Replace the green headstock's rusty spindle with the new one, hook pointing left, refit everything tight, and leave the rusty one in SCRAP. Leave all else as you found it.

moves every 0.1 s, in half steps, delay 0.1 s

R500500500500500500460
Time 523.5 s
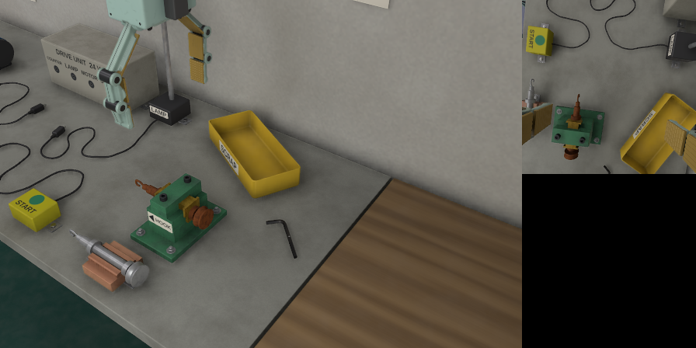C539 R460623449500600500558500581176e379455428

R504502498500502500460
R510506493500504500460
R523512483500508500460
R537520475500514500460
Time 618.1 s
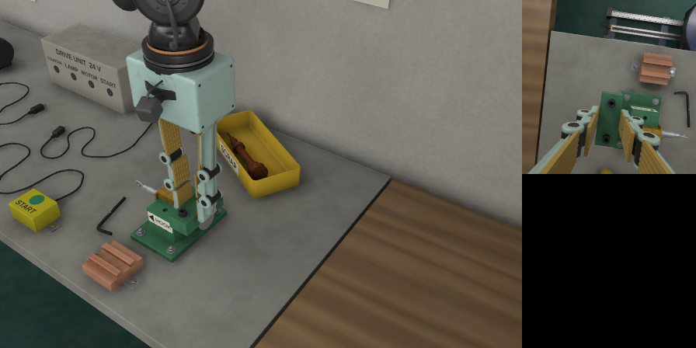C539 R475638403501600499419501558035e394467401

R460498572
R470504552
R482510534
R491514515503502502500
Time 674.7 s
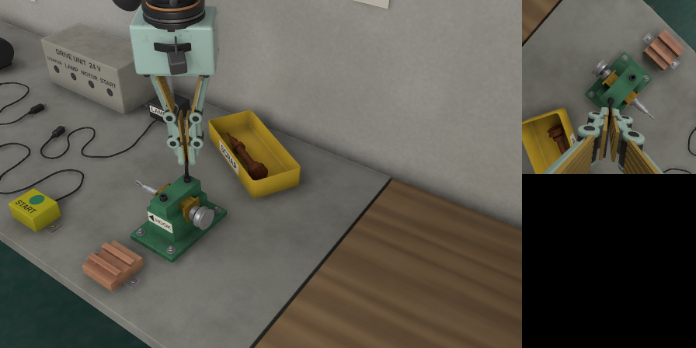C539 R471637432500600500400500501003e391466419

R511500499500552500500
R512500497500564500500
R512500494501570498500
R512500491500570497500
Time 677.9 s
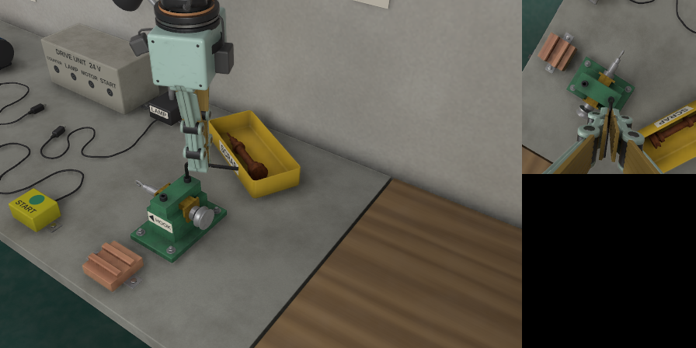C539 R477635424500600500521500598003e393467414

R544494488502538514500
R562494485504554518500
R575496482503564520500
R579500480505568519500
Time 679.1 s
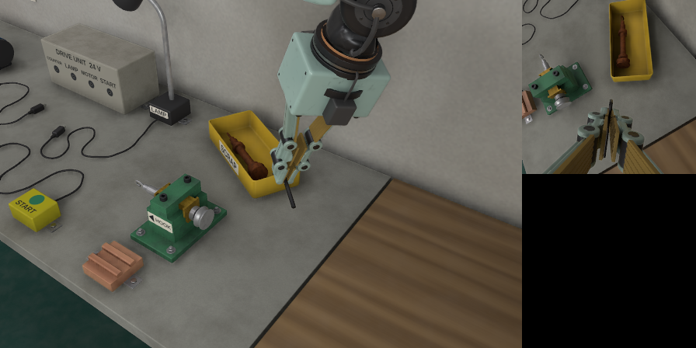C539 R513635415474594521594521526003e424517398

R500588500500502497500
R498588499
R501576498
R501560498
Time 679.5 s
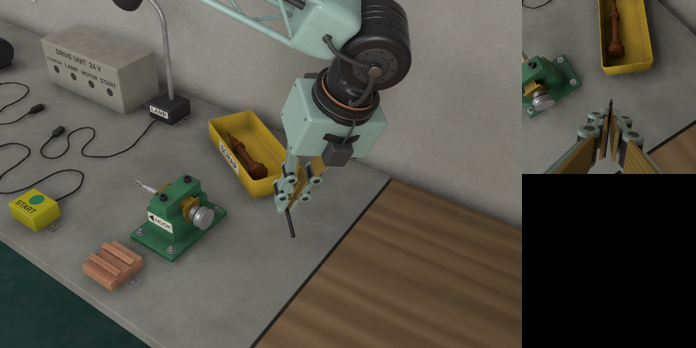C539 R514652415474594523595521524003e427528397

R500536500
R500516500
hold
R500500500
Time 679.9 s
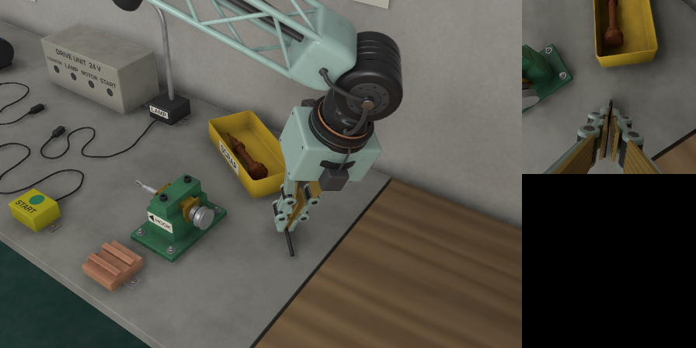C539 R514661415475594523595520524003e428532397

hold
hold
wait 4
R500500500500500500524
hold
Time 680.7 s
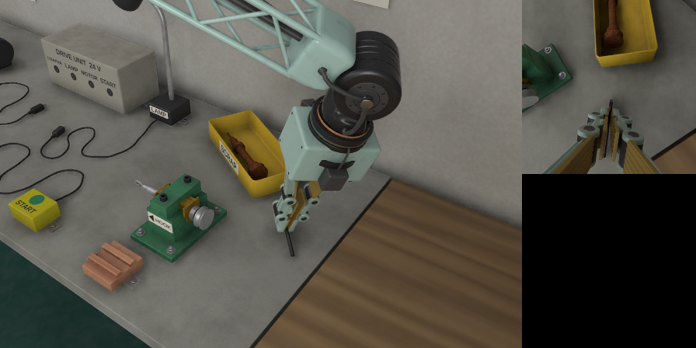C539 R514661415475594522595520523003e428532397

hold
hold
hold
hold
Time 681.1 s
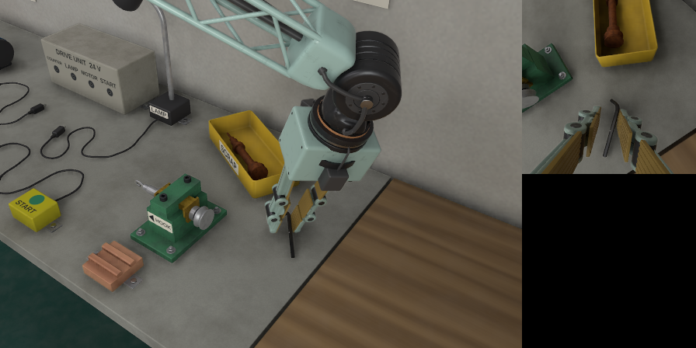C539 R514661415475594522595520523030e428532397

hold
hold
R502502501498500499500
R503502502493500492500
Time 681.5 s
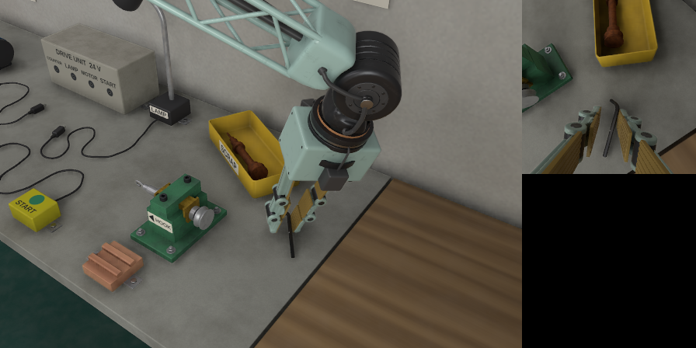C539 R514661415475594522595520523030e428532397

R505502504488502486500
R506500505483502482500
R509502505480502480500
R506504505480502480500
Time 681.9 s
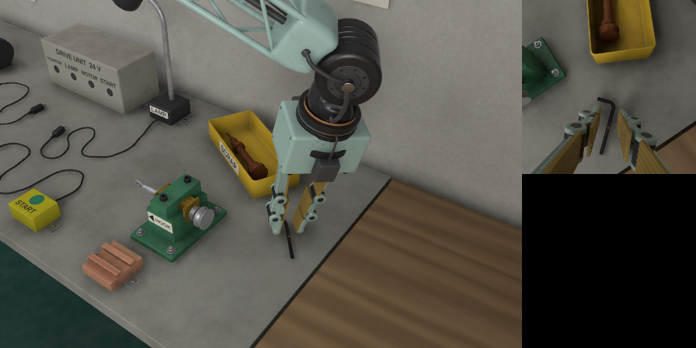C539 R515662416484598515597513521030e426524401

R506500505480502480500
R506500505483502482500
R505500504485502486500
R503500500492500491500
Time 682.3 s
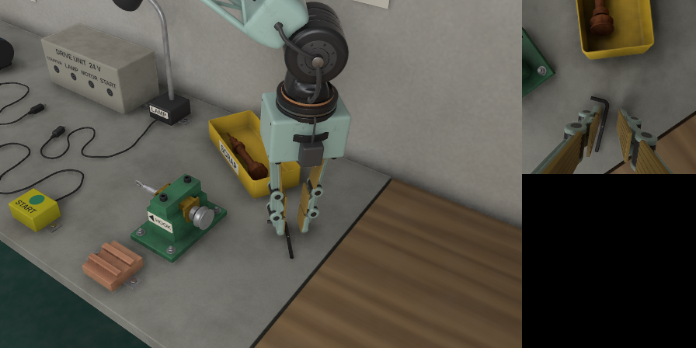C539 R516663417497600503598502518030e422513408

R500500503495500496500
hold
hold
R501486498
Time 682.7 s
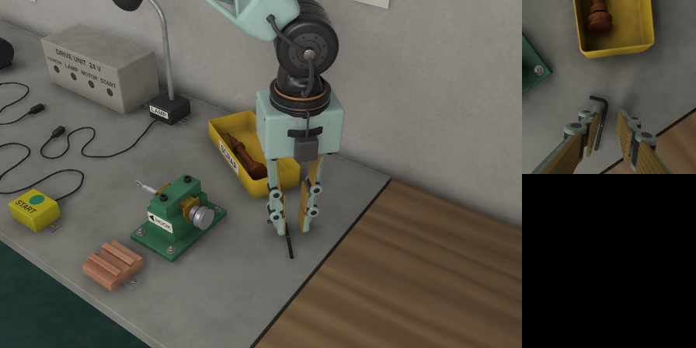C539 R516663417500600500598500518030e420510410

R501468498
R500440500
R499420502500500500530
R499406502
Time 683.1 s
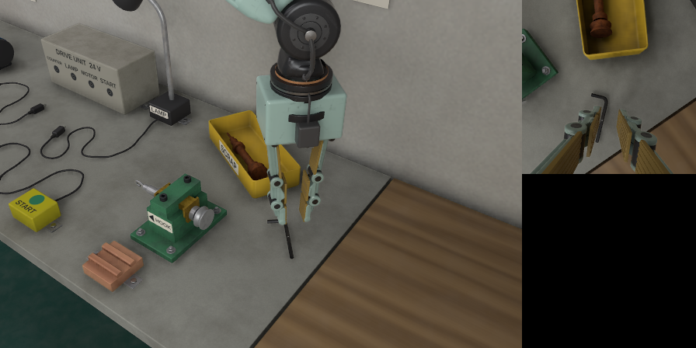C539 R517654417500600500598500518030e418506410

R500402500
R501404498
R501410498
R500430500
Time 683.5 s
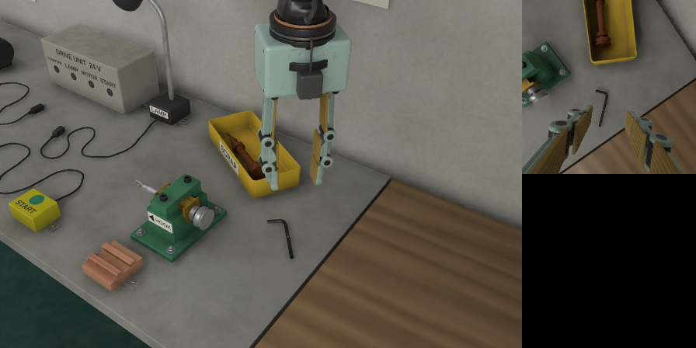C539 R517633417501600500598499518060e413494410

R499456502
R502482501
hold
hold
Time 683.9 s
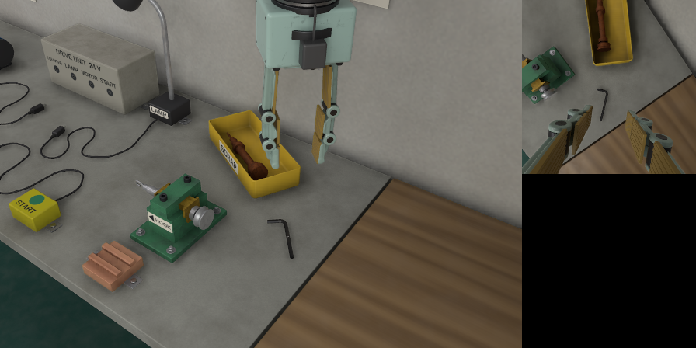C539 R517625417500600500598500518060e410489409

hold
hold
hold
hold
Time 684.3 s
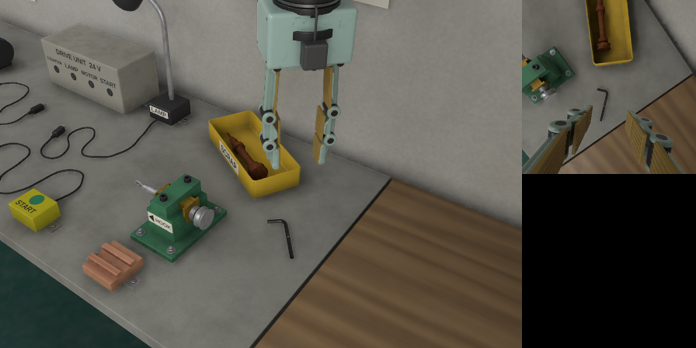C539 R517625417500600500598500518060e410490409

hold
hold
hold
hold
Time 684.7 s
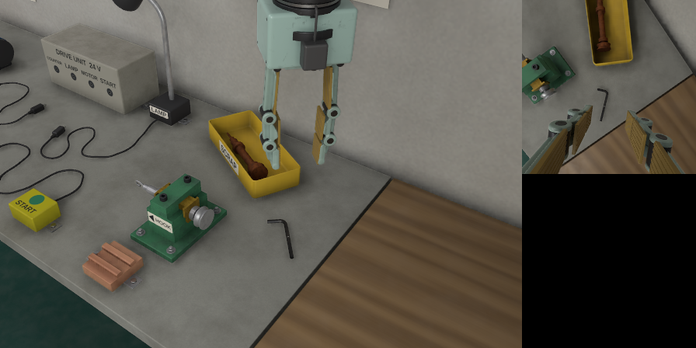C539 R517625417500600500598500518060e410490409

done
